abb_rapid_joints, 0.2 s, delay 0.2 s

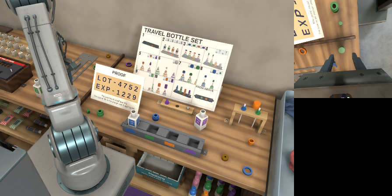R joints -51 26 -6 118 4 35 135, 366 312 114, 1 0 -100, -100 5 -1, 54. Torso joints 527. Base. Camera -251 -364 832, 66 31 -68, 42 -91 0
MoveAbsJ [-50.8,26.5,-6.2,118.3,4.4,35.2,134.7], vmax, fine, tool0;
g_MoveTo 54.2;
Set_torso [526.9];
Set_base [0.0,0.0,0.0];

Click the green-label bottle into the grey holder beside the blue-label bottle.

MoveAbsJ [-58.3,36.1,-5.2,99.7,4.6,43.7,145.2], vmax, fine, tool0;
